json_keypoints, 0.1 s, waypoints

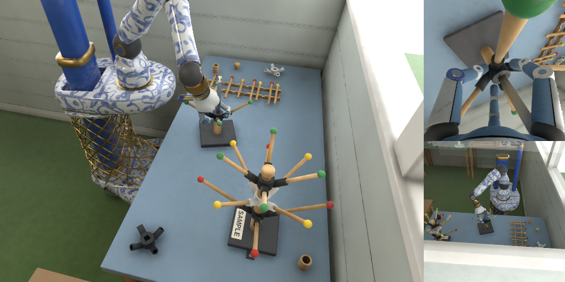R 429 -238 114, 28 34 -90, 58 69 45, 50, tips 0 -21 147, 34 19 147, -34 19 147. Base. Camera 469 -1070 819, -4 70 -71, 100 7 1
{"arm": {"points": [395.1, -279.5, 221.8, 408.9, -262.4, 98.7, 449.3, -214.2, 130.0], "thumb": [0.0, -20.9, 146.5], "index": [34.0, 19.4, 146.8], "middle": [-34.3, 19.5, 146.8]}, "base": [0.0, 0.0, 0.000]}

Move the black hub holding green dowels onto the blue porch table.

{"arm": {"points": [394.9, -279.7, 222.0, 411.3, -259.6, 100.8, 446.7, -217.5, 128.2], "thumb": [0.0, -21.0, 146.5], "index": [25.0, 14.4, 146.8], "middle": [-26.3, 15.4, 146.8]}, "base": [0.0, 0.1, 0.001]}
